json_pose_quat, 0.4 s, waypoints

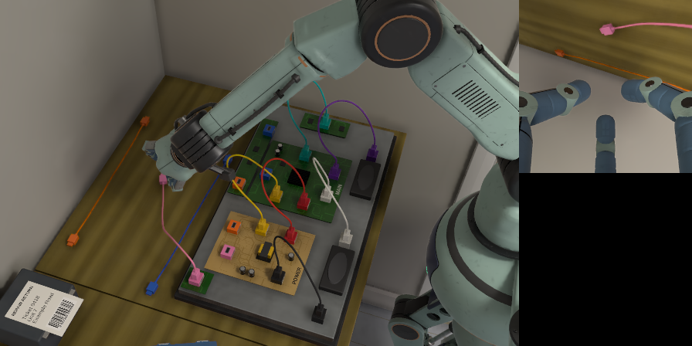R 610 72 994, 48 -39 -78, 50 86 -12, 31, tips 0 -23 146, 21 12 146, -20 12 147. Base. Camera 196 781 1907, 20 -61 -76, -95 -32 0
{"arm": {"position": [0.610, 0.072, 0.994], "rotation": [0.296, 0.228, 0.917, -0.141], "gripper": 0.031, "thumb": [0.000, -0.023, 0.146], "index": [0.021, 0.012, 0.146], "middle": [-0.020, 0.012, 0.147]}, "base": [0.000, 0.000, 0.000]}

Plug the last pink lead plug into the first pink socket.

{"arm": {"position": [0.654, 0.033, 0.956], "rotation": [0.243, 0.031, 0.927, -0.283], "index": [0.020, 0.012, 0.146], "middle": [-0.021, 0.012, 0.147]}}
